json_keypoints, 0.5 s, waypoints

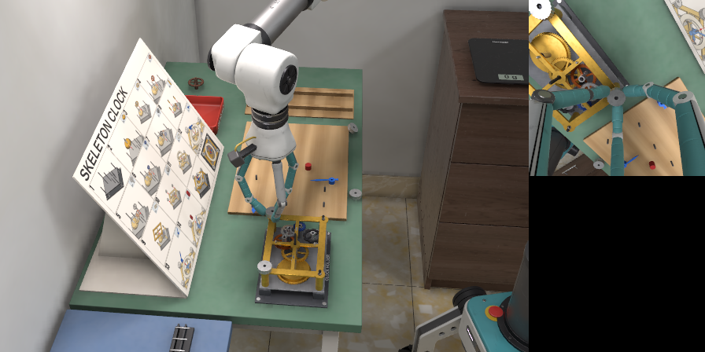R 631 5 71, -1 0 -100, 14 -99 0, 18, tips 0 -16 199, 13 8 199, -13 8 199. Base. Camera 770 931 946, -10 -76 -65, -99 15 -2
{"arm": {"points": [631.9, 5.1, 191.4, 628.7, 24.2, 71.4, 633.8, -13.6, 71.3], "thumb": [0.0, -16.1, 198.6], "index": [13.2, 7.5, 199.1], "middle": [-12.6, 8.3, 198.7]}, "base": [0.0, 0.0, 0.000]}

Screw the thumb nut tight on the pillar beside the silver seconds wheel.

{"arm": {"points": [631.9, 5.4, 191.7, 642.3, 10.9, 71.7, 621.4, 0.3, 71.7], "thumb": [0.0, -1.2, 193.4], "index": [-7.5, -4.5, 190.1], "middle": [5.6, -6.0, 190.3]}}
